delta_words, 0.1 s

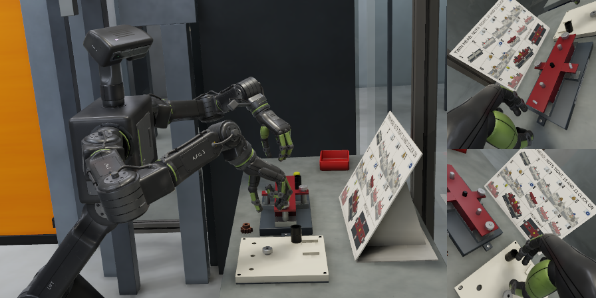R 71 574 1447, 1 100 0, 96 -1 27, 33, tips 15 23 125, 24 71 125, 6 71 125, -10 40 66, -21 39 59. L 120 575 1861, 0 100 0, -77 0 64, 34, tips 15 -22 124, 24 -71 126, 6 -71 125, -10 -40 66, -22 -39 60. Base. Camera 703, -2 28 96, 100 7 0

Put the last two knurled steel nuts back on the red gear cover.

R left 11 down 9 near 28 tipaway 0 open 1t500500500i500500500m500500500r500500500l499500500 L left 14 down 10 away 39 ccw 9 open 1t500500500i500500500m500499500r500500500l500500500 B500500500
